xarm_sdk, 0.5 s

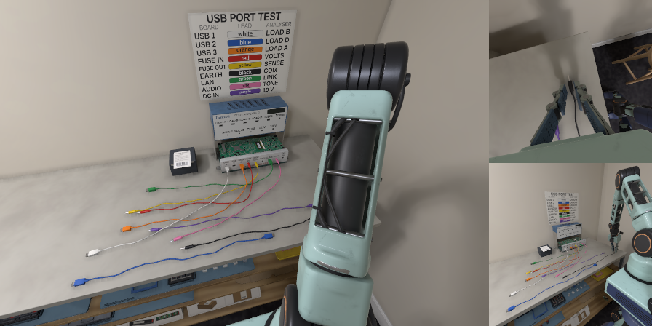R 378 -371 890, 0 -31 -95, -100 -2 0, 20. Base. Camera 1 115 1554, 72 -18 -67, -24 -97 0
arm.set_servo_cartesian([377.9, -370.8, 889.7, 179.9, -18.2, -88.9])
arm.set_gripper_position(122)
base.move(0.0, 0.0, 0.0)

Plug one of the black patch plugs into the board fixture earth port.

arm.set_servo_cartesian([377.6, -370.7, 876.4, 179.9, -18.0, -88.8])
arm.set_gripper_position(124)
base.move(0.1, 0.0, 0.0)
